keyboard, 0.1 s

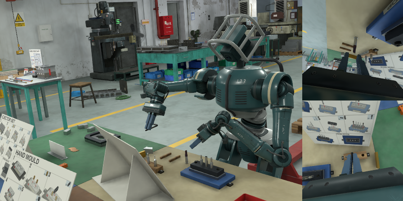R -56 497 1552, -38 83 -42, -74 0 68, 5. L 159 601 1536, -63 69 34, -51 -4 -86, 24. Base. Camera 703, -2 23 97, 100 9 0

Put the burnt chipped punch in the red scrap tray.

R> x5 L> f1
